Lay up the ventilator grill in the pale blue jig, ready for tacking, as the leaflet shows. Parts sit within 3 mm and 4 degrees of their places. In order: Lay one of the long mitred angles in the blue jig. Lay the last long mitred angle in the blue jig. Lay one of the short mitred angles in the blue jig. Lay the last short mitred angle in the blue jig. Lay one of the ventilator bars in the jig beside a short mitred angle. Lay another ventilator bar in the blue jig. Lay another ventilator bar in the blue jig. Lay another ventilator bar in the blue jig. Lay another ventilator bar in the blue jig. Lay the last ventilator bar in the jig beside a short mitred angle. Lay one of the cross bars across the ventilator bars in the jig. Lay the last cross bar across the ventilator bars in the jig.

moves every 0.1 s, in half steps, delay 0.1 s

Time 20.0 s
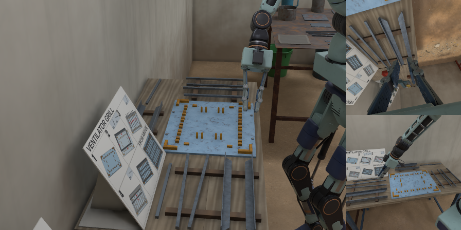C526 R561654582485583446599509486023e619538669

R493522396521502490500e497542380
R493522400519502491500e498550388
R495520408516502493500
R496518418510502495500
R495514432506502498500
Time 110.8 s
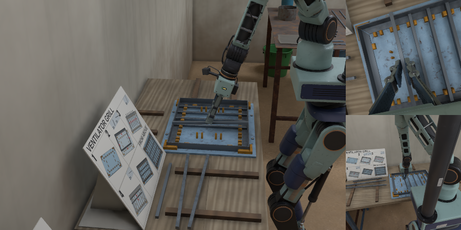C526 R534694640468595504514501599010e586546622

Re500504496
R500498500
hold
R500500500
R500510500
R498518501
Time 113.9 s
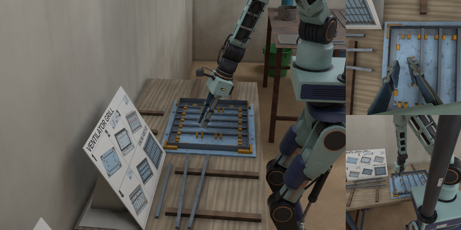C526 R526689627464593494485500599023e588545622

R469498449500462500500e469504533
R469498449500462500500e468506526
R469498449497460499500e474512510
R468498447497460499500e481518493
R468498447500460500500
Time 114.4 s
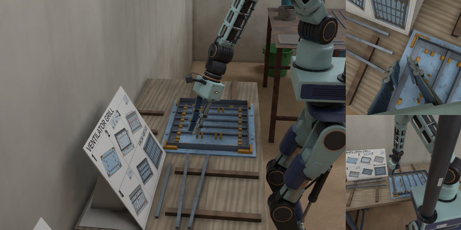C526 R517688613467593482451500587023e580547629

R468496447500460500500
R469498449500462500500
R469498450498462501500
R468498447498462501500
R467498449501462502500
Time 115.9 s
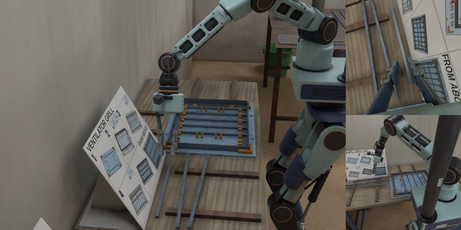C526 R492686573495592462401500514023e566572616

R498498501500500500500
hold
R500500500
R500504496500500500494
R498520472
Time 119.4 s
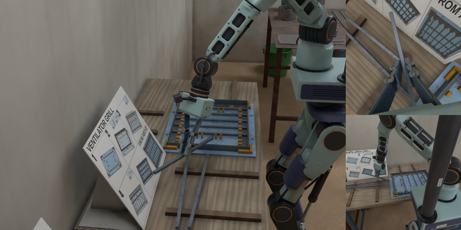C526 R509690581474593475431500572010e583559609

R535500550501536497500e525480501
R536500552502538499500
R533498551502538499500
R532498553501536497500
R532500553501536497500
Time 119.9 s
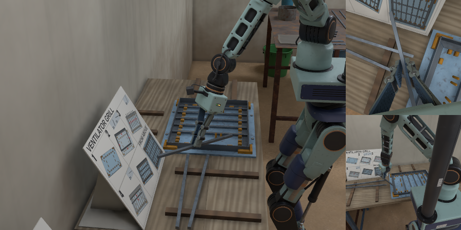C526 R519690595468594486461501592010e590552610

R531500554502538499500
R530500552501538497500
R526500554499536498500
R524502559500536500500
R521502561502534499500
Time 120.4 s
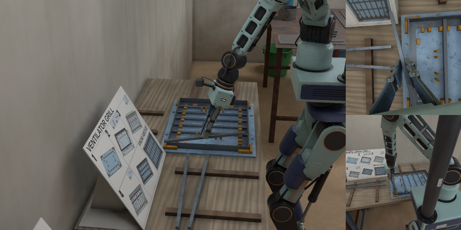C526 R526690608467594496492501600010e596550609

R519506558501524497500
R516512552499514498500
R511518541500506500500e473500517
R508520525
R503514507
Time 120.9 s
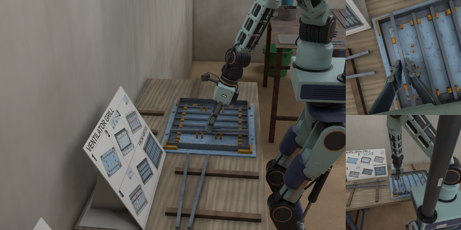C526 R532693624468595504515501599010e593549612

hold
hold
hold
R502510499
R500520500
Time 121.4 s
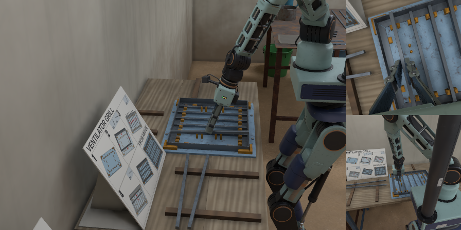C526 R532695625468595504515501599010e593552608

R496520500
R494516501
R496514502501500502500
R500514500500500504500
R504514498501500506500
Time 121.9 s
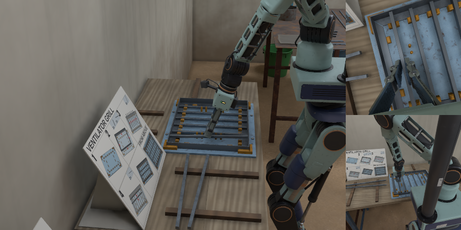C526 R531700625468595504515501599010e593558602

R504514498501500506500
R502512499
R500510500502500504500
hold
hold
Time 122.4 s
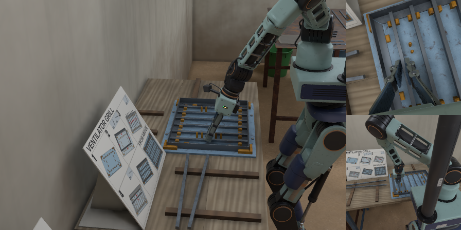C526 R532704625464593505515501599010e597567593

hold
R501502502500500500513
hold
hold
R500500500
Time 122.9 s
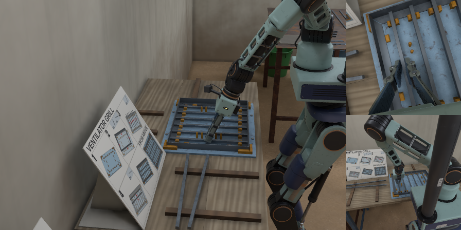C526 R532704625463593505515500599015e598567592

R499494498
R500464496
R501438493499496498500e509424556
R498438483497482499500e514430551
R496454473500468500500e513454536
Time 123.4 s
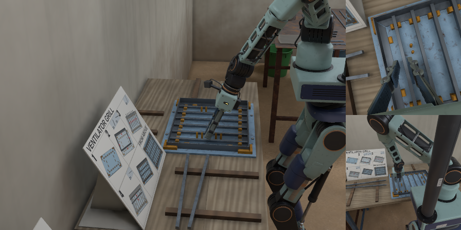C526 R532697624464593505514500599023e599559598

R495470467500462500500e511474519
R495478467500462500500e509486509
R494484465500462500500e504494505
R493490463500462500500e502498504
R493492463500462500500e497500504
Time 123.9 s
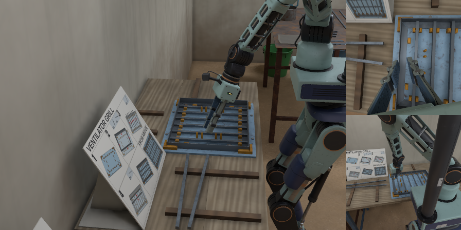C526 R531689616464593492480501598023e602551604

R493492463500460500500e495500503
R494494465500462500500e493502499
R495496462500462500500e491504500
R495496462499462498500e489506501
R493496461499462498500
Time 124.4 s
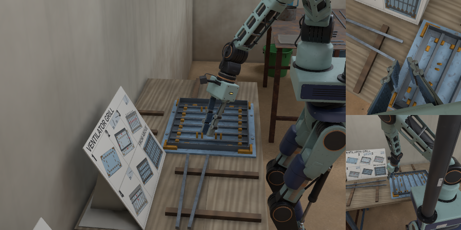C526 R529687606469593480446500584023e600552604

R493496463500462500500
R495494462500462500500
R493494463500462500500
R493496461500460500500
R494498461500460500500e488514493
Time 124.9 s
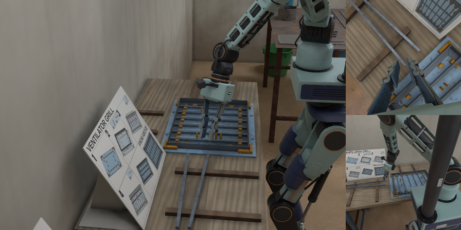C526 R527685596478593470420500560023e597553604

R494496461500462500500e489516490
R493494461500464500500
R493496461500466500500
R493496461500476500500
R494496465498486501500
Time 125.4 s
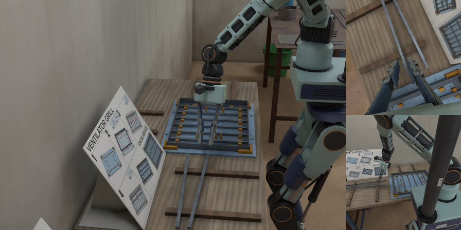C526 R525684585490593465404500528023e593557602

R499498480
R499498494
hold
hold
R494514470
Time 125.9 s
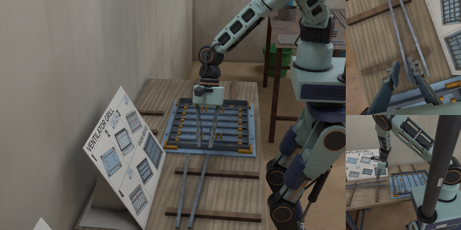C526 R524683580492593464402500521023e593558602

R487526437
R485536418
R482536413500500500500
R484536421
R487538431
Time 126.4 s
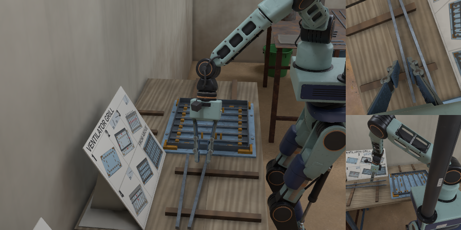C526 R521689566492593464402500521023e592568595

R490542447e496552473
R493542463e495544480
R495538476
R496530487
R499516494
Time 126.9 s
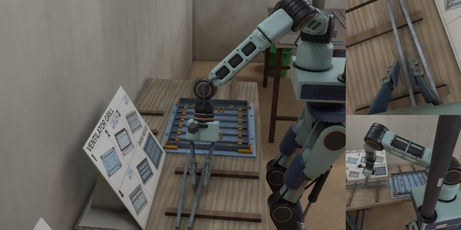C526 R518701551492593464402500521023e590581589

R499504498
hold
hold
R500500500500500500477
hold
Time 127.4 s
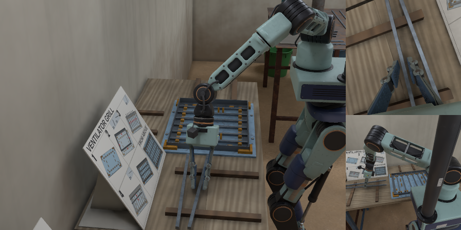C526 R517703550492593464402500522023e589583589

hold
hold
hold
hold
R500496500
R499474503
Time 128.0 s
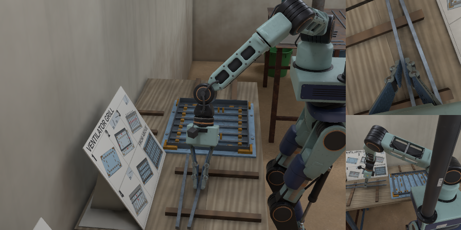C526 R517703550492593464402500522010e589583589

R500448509
R504438540
R507448579
R506468604500498500500
R506486610
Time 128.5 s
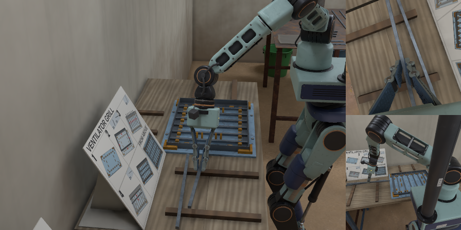C526 R518691562492593464402499521010e591572593

R507496612502498499500e480472532
R507498612502498499500
R507500612502498499500
R508500614504498498500
R507498612502498499500
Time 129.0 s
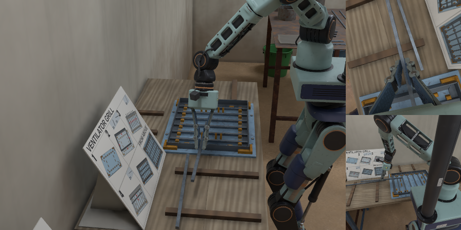C526 R521691592493593464402499519010e585563603

R507498612502498499500e469492537
R507498612502498499500e469496537
R508500614502498499500e465498539
R507500612502498499500e463500542
R507500612e464502544
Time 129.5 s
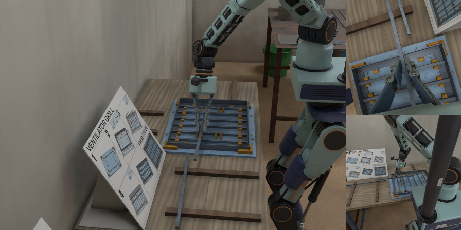C526 R523691623494593465401500517010e577560614

R507498607502498499500e464504544
R507498603e464506546
R506500595e467508542
R506502581
R505506571502498499500
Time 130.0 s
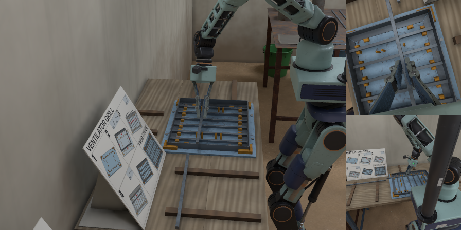C526 R525691649494594465401500515010e567561627

R504510558
R502518541
R502520523
R501514511
hold
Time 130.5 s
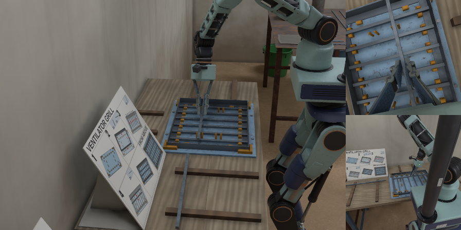C526 R527696663495594466401500514010e560566635

hold
hold
R500508500
R500516500
R500516496
R499510494
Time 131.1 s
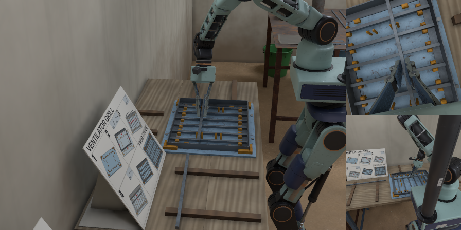C526 R526697663495594466401500514010e559567636

R500508496499500503500
R500510500
R502510504497500499500
R501508502497500499500
R501506502e494510501
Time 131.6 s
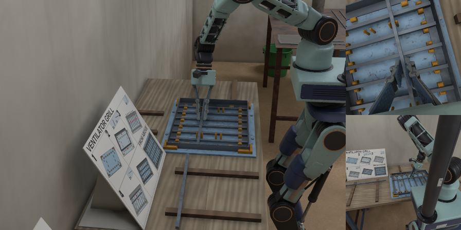C526 R526701662494593465401499514010e557570636

Re498506496
R500498500500500500500
hold
R500500500500500500513
hold
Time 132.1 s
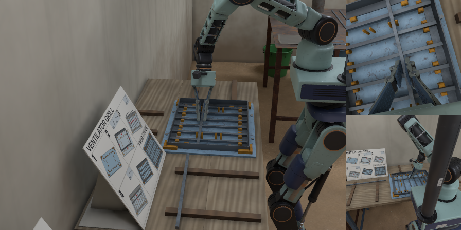C526 R526702663494593464401499515010e556571636

hold
hold
R500496500
R498470496
R498442487
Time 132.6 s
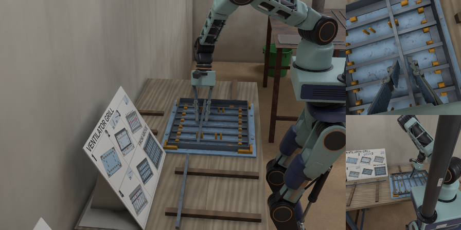C526 R526702663494593464401499515023e556571637

R493436459
R485450427
R480470408e542478449
R476484400e537492447
R477492398500498500500e533496453
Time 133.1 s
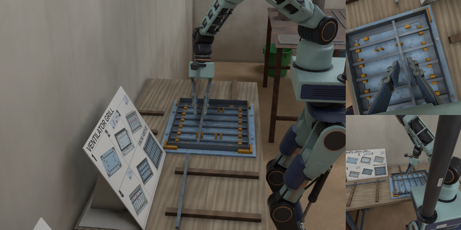C526 R523688649494593464401499515023e567560628

R478494399498498501500e529498459
R477492398e527502460
R478494399e526506461
R480494399
R479494397498498501500
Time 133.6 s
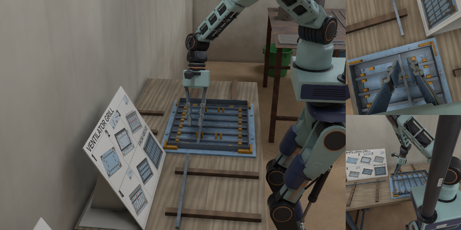C526 R517686624495593464401500514023e575560616

R478494404
R481494414
R483494419
R485494427
R486496438
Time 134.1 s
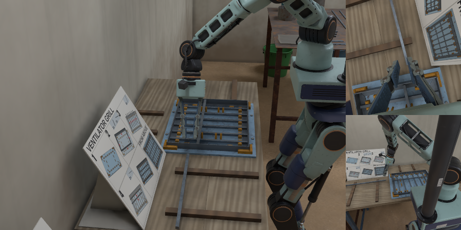C526 R511684596495593463401500513023e580563607

R488496452e507516479
R492498460500498500500e507516481
R493498468
R496500482
hold
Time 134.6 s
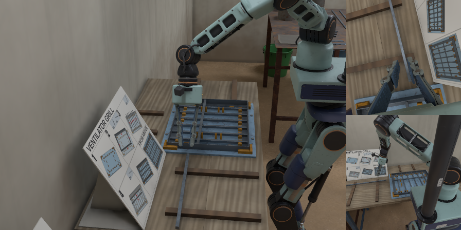C526 R508684582496593463401500512023e582567602

hold
hold
R496512469
R494526436
R493536417
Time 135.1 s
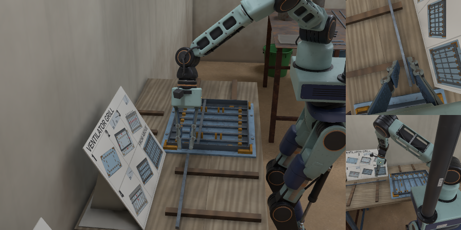C526 R507685577496593463401500512023e582569601

R491536413
R492538419
R493538430
R494540445
R496542464
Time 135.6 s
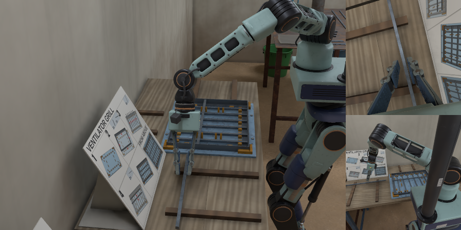C526 R505695556496593464401500512023e581582594

R498538477
R498530486
R499518494
hold
hold
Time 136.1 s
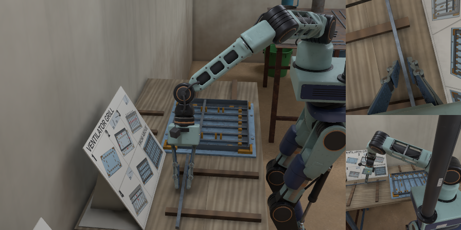C526 R504703551496593463401500512023e579591592

hold
R500500500500500500477
hold
hold
hold
R500496500
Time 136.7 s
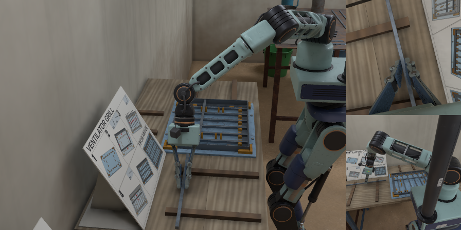C526 R504703551496593463401500512010e579591592

R500474500
R501450506
R512440534
R523446567
R529464588
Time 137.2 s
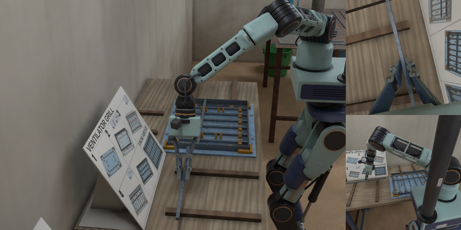C526 R505697552495593463401500512010e581583593

R533484597e510448522
R536496602502502499500
R535498601
R535498601
R535500601
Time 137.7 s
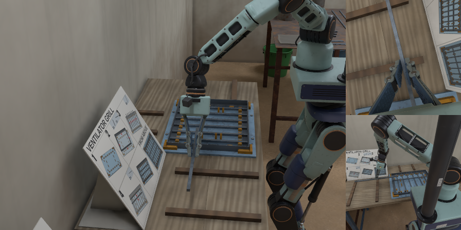C526 R515691580494593463401499513010e584568600

R536500602
R534498599e491478527
R535498601504502498500e491482527
R535500601e486482531
R535500601e482484536
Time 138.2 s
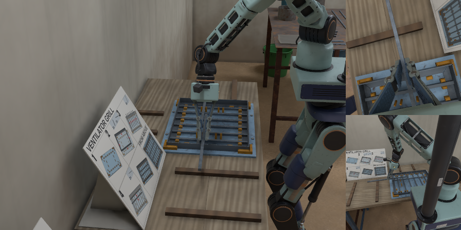C526 R525691607495593464401499513010e581560609

R534498599e480488536
R536498602e476490538
R534498599502502499500e474494539
R533500595e474498539
R531500587e474500537
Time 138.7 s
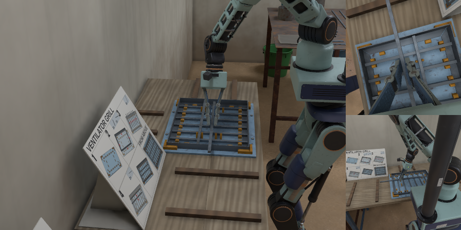C526 R534691632494593465401499514010e575557620

R528500582
R526502572
R520508559
R517512549
R513518536
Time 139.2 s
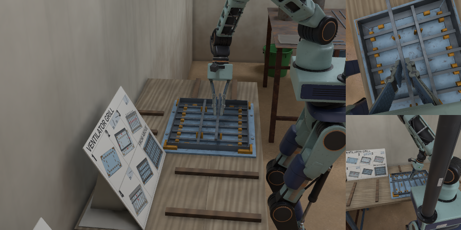C526 R542692655494593465401499514010e568558630

R508520521
R503514507502500499500
R501504502e498508492
hold
hold
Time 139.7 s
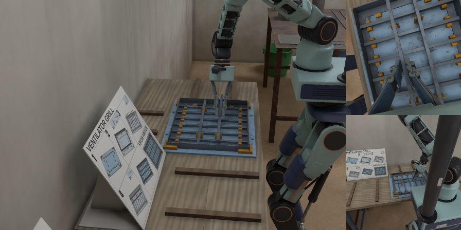C526 R544696661495594466401500514010e564562633

R500508500
R499518498
R498516496
R499508494
R501508497
